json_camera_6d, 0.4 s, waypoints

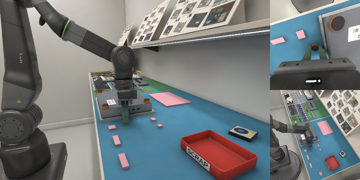R -36 106 559, 3 97 25, -14 -24 96, 24. Base. Camera 256, -3 -97 -24
{"arm": {"position": [-0.036, 0.106, 0.559], "rotation": [-0.990, 0.064, -0.127, -0.139, -0.240, 0.961], "gripper": 0.024}, "base": [0.000, 0.000, 0.000]}

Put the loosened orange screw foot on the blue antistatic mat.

{"arm": {"position": [-0.036, 0.106, 0.559], "rotation": [-0.990, 0.065, -0.128, -0.140, -0.240, 0.961], "gripper": 0.036}, "base": [0.000, 0.000, 0.000]}
